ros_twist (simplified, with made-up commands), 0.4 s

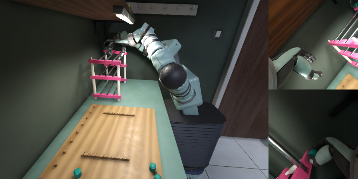R 730 -367 344, 37 1 -93, 93 0 37, 15, tips 15 31 100, 18 56 106, 3 59 107. L 537 173 385, 42 -8 -90, -89 16 -43, 40, tips 13 -11 105, 17 -64 105, 4 -65 106. Base. Camera 391 875 512, 4 -90 -42, -100 -6 4

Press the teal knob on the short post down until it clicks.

right_twist: {linear: {x: -0.007, y: 0.004, z: 0.044}, angular: {x: 0.01, y: -0.04, z: 0.02}}
right_gripper: {position: 0.000}
right_thumb: {thumb_x: 0.000, thumb_y: 0.000, thumb_z: 0.000}
right_index: {index_x: 0.000, index_y: 0.000, index_z: 0.000}
right_middle: {middle_x: 0.000, middle_y: 0.000, middle_z: 0.000}
left_twist: {linear: {x: 0.004, y: -0.002, z: -0.002}, angular: {x: 0.00, y: 0.00, z: 0.00}}
left_gripper: {position: 0.041}
left_thumb: {thumb_x: 0.000, thumb_y: 0.000, thumb_z: 0.000}
left_index: {index_x: 0.000, index_y: 0.000, index_z: 0.000}
left_middle: {middle_x: 0.000, middle_y: 0.000, middle_z: 0.000}
cmd_vel: {linear: {x: 0.000, y: 0.000}, angular: {z: 0.000}}
